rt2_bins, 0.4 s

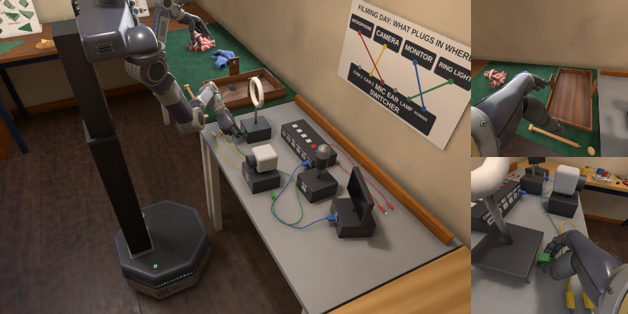R 463 -51 40, 46 -7 -88, -18 -98 -2, 19, tips 16 30 124, 24 66 126, 6 63 124, -10 40 63, -21 39 57. L 441 332 360, 24 -35 -91, -82 -57 0, 96, tips 15 12 123, 21 -106 124, 4 -106 125, -13 -107 122, -28 -104 102. Base. Camera -57 -1202 1011, 30 68 -67, 91 -41 -1

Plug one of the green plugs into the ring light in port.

0 130 127 130 131 160 141 179 128 128 127 128 127 128 128 129 128 128 128 129 128 128 129 128 128 128 128 128 128 0 128 128 128 128 128 128 128 128 128 128 128 128 128 128 128 128 128 128
